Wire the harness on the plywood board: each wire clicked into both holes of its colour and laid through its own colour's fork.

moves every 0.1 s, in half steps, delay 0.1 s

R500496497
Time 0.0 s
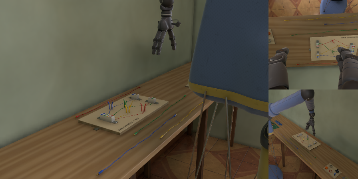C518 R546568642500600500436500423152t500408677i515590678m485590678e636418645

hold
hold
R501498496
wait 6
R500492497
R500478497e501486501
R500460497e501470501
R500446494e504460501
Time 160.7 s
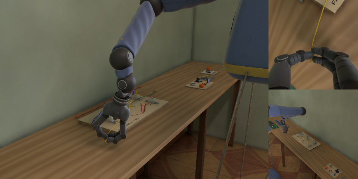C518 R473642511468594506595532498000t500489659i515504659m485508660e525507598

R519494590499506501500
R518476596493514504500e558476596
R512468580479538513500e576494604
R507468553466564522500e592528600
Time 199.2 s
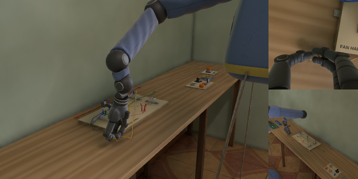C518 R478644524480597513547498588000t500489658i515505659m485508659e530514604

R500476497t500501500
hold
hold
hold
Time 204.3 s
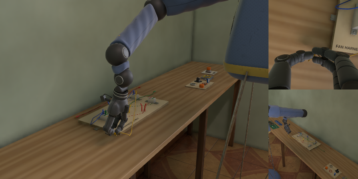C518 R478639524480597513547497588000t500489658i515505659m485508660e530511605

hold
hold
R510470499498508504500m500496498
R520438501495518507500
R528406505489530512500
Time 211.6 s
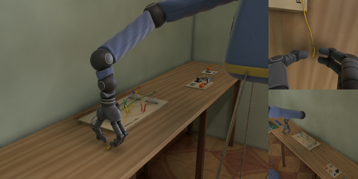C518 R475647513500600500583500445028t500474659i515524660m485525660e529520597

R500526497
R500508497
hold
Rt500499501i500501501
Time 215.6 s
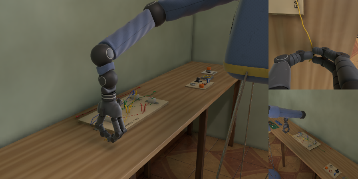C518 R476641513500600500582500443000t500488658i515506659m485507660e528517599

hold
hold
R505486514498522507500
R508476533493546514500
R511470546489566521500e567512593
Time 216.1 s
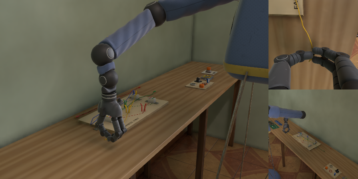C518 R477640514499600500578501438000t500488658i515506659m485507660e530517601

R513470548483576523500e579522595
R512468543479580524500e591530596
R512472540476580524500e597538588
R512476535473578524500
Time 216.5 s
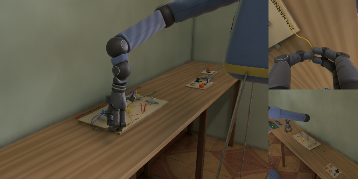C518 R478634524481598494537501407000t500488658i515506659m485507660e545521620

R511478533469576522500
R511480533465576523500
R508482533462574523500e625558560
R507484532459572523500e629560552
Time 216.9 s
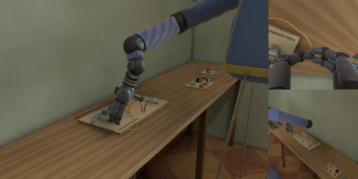C518 R480629532461591490482481403000t500488658i515506659m485507660e567532635

R504484531456570523500e635564544
R505488533450570522500e644568536
R504488531449568524500e643564526
R504490531446564524500e641564514
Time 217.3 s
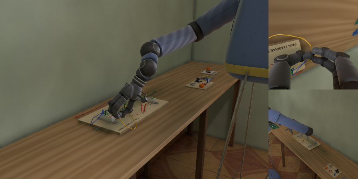C518 R480626539442581488443450435000t500488658i515506659m485507660e592544643

R501492531443562523500e633562502
R499494533440560523500e621562492
R498494534439558525500e610560483
R498498534437556526500e599562473
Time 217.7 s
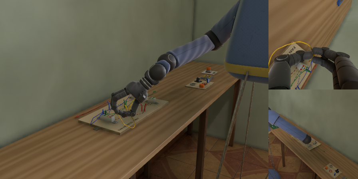C518 R480624546426566490434425490000t500488658i515506659m485507660e617556644

R495498534435554526500e589560464
R494500532432552526500e578560458
R494502535430550527500e569558455
R492504536428546527500e561558451
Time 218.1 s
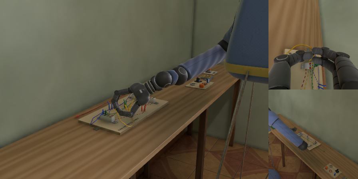C518 R479623554414550494454426550000t500488658i515506659m485507660e635568638

R491504535428544527500e553556448
R489508536426540525500e543552446
R486508536425538527500e536550444
R486510539422536529500e532550442
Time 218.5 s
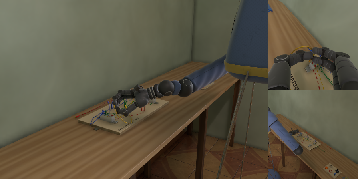C518 R478624563406533501487460591000t500488658i515506659m485507660e646579628

R486510542422534529500e526548442
R484510549422530529500e521544442
R483510550427526530500e515540444
R486508542443520523500e508532455
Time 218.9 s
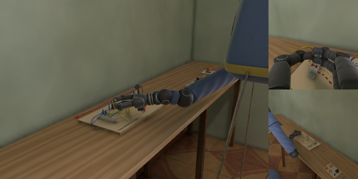C518 R474626573402517511513517598000t500488658i515506659m485507660e652588617

R490506531461514516500e505522469
R493502517478506509500
hold
hold
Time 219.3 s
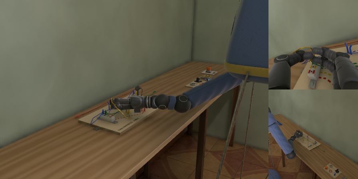C518 R472628581402509516519549585000t500488658i515506659m485507660e653592611

hold
hold
hold
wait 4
R499494493529496496500
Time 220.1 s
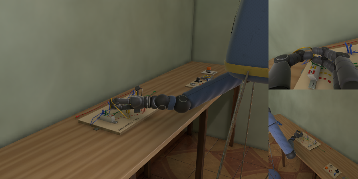C518 R472628581402509516519549585000t500488658i515506659m485507660e653593610

R499492487557490492500
R498492486576486489500e480470544
R498492486584484490500e476464551
R497490484586482491500e473464548
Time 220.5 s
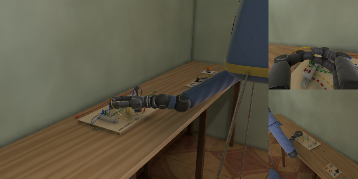C518 R472627579401509513514509599000t500488658i515506659m485507660e650590615

R497496481581482492500e476468540
R497512479557488495500e479484519
R497526479530494498500
R498520483
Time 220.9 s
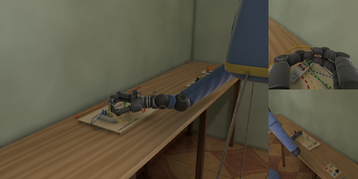C518 R471628575401509507503461592000t500488658i515506659m485507660e645584622

R499506493503498500500
hold
hold
hold
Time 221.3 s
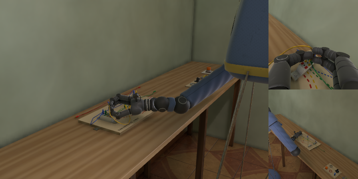C518 R471630574401509506502458591000t500488658i515506659m485507660e644585621

hold
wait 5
R496506498497502500500
R492512499
R492514499497500500500
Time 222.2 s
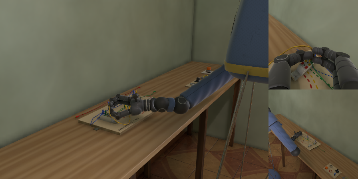C518 R470631574401509507503460591000t500488658i515506659m485507660e644585621

R493512501
R494508500
R493506498
R493504498
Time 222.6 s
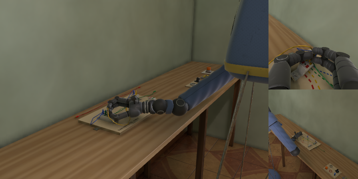C518 R468634575401509506502460592000t500488658i515506659m485507660e643586619

R495504497
R497504497
R502506496
R510506496t500504498i500498498m500496498
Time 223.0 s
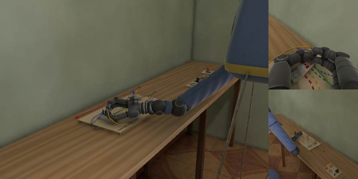C518 R467635575401509506502460592000t500488658i515506660m485507660e641587619

R514508495t500503499i500498499m500497499
R511508498
R507510496
Rm500496498
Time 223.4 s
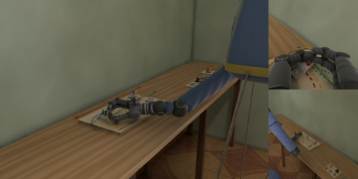C518 R469635575401508506502460592000t500488659i515506660m485507661e643587618

hold
Rt500504497i500496498m500495497
Rt500505497
R504506499i500495498m500494497
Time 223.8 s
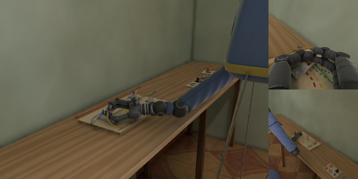C518 R469636575401508506502460592000t500488659i515506660m485507661e643587618

R506508498t500506496
Ri500494497m500493496
R509512498t500507495
R509514498i500494497m500492496
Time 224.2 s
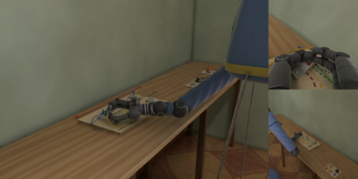C518 R469636575401508506503461592000t500489659i515506660m485507661e643587618

R510518496t500508495e501500501
R510520496t500507495m500493496
R509520498t500505497i500496498m500494497
R508520501t500503498i500497499m500495498
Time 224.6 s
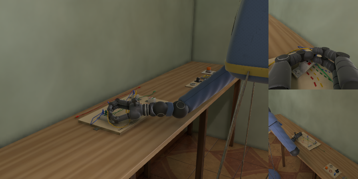C518 R469636575401508506503461592000t500489659i515506660m485508661e642587618

hold
hold
R507520499
hold
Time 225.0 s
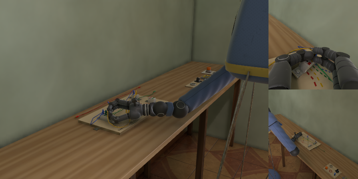C518 R469636575401508506503461592000t500489660i515506660m485508662e642587618

hold
R507510499t500502497i500497498m500496497
R507504499t500498498i500502499m500501498
R507502499t500494499i500508500m500507499
R511502498500500500500t500493499i500510500m500509499
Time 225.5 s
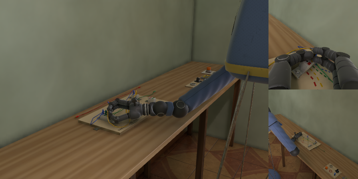C518 R469636575401509506503461592000t500488659i515507660m485508661e642587618

R524498497486502499500t500493500i500510500m500509499
R536490498472504498500i500509501m500505500
R531472496460504498500m500502500e536488514
R513452494458504497500t500501500i500501500
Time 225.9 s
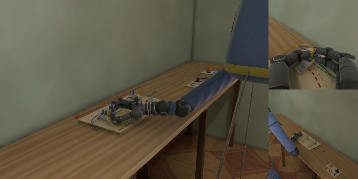C518 R473636575401511507504470595014t500481659i515517660m485517660e647587618

R489452494466504498500t500501500i500499500
R474466488477502499500i500498500
R462482488489500499500
R460494482
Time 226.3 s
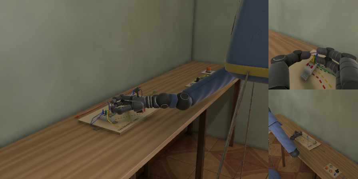C518 R472628574401514507506495600014t500481659i515518660m485517660e648586620

R470498476e470510487
R486498469e480510486
R497498476e491508490
Re496504496
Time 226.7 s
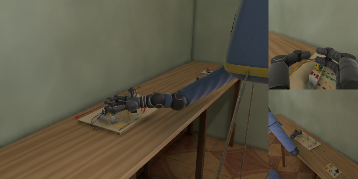C518 R466627569401514506506496600014t500481659i515517660m485518660e643588617

R500498497
R500498497500500500500
hold
R500500497
R497498500
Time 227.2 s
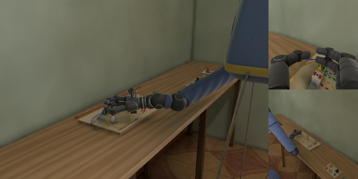C518 R466627568401514506506496600014t500481659i515517660m485518660e642589616

R494498500
R494502500m500499500
R499504499
R501506499
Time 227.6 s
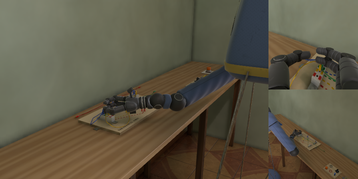C518 R465628568401514506506496600014t500481659i515517660m485517660e642589616

R503506497
R503506497
R506508498
R507508499
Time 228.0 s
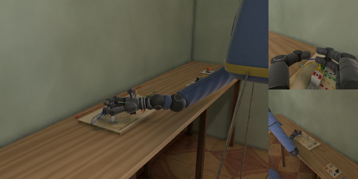C518 R465629568401514506506496600013t500481659i515517660m485516660e642589616

R507510499
Rm500501501
Rm500502501
hold
